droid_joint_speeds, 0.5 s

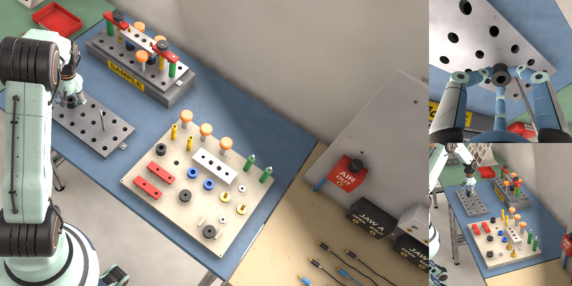R joints -38 32 102 0 39 -60, 375 334 37, -3 8 -100, -14 99 8, 28, tips 0 -22 146, 20 11 146, -19 11 145. Torso joints 280. Base. Camera -61 -377 1149, 48 18 -86, 57 -81 16

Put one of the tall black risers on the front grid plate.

[0.00, 0.05, 0.00, 0.00, -0.05, 0.00, 0.91, 0.000, 0.000, 0.000, 0.000, 0.000, 0.000, 0.000, 0.000, 0.000, 0.000, 0.000, 0.000, 0.000]
